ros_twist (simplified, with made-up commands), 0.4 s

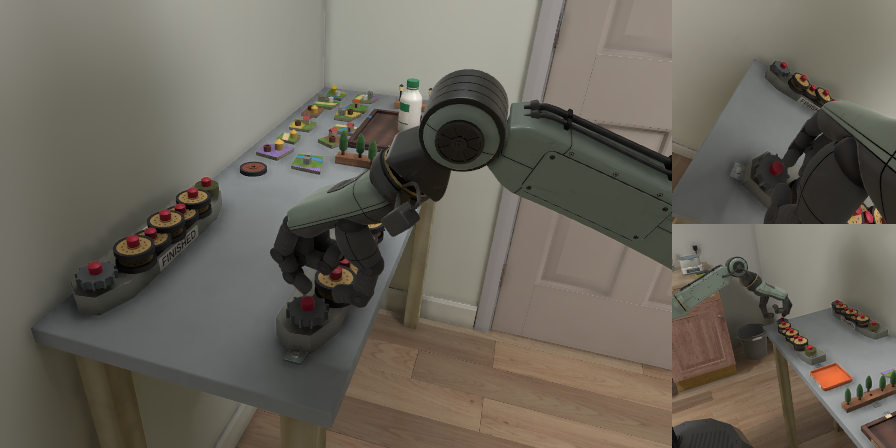R 484 158 809, 0 0 -100, 99 11 1, 14, tips 22 35 128, 22 82 137, 8 52 89, -13 48 80. Base. Camera 185 562 1198, 50 -70 -51, -80 -59 3

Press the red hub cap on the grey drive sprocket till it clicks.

twist: {linear: {x: -0.045, y: -0.031, z: 0.151}, angular: {x: 0.00, y: 0.00, z: 0.00}}
gripper: {position: 0.034}
thumb: {thumb_x: -0.005, thumb_y: -0.031, thumb_z: 0.014}
index: {index_x: 0.001, index_y: 0.016, index_z: -0.003}
middle: {middle_x: 0.000, middle_y: 0.000, middle_z: 0.000}
ring: {ring_x: 0.000, ring_y: 0.000, ring_z: 0.000}
cmd_vel: {linear: {x: 0.000, y: 0.000}, angular: {z: 0.000}}
